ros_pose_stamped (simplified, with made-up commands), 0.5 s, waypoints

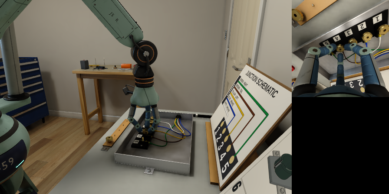R 463 201 46, 0 0 -100, 83 56 0, 24, tips 0 -20 147, 17 10 146, -17 10 146. Base. Camera 622 -348 343, -26 91 -31, 96 26 -3
pose: {position: {x: 0.4630, y: 0.2010, z: 0.0464}, orientation: {x: -0.472, y: -0.882, z: -0.001, w: 0.001}}
gripper: {position: 0.0238}
thumb: {thumb_x: 0.0000, thumb_y: -0.0201, thumb_z: 0.1470}
index: {index_x: 0.0169, index_y: 0.0100, index_z: 0.1463}
middle: {middle_x: -0.0170, middle_y: 0.0102, middle_z: 0.1463}
base: {forward: 0.0000, left: 0.0000, turn_left: 0.000}

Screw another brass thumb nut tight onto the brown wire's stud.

pose: {position: {x: 0.4631, y: 0.2010, z: 0.0464}, orientation: {x: 0.064, y: -0.998, z: 0.000, w: -0.002}}
thumb: {thumb_x: 0.0000, thumb_y: -0.0202, thumb_z: 0.1470}
index: {index_x: 0.0171, index_y: 0.0100, index_z: 0.1463}
middle: {middle_x: -0.0171, middle_y: 0.0103, middle_z: 0.1462}
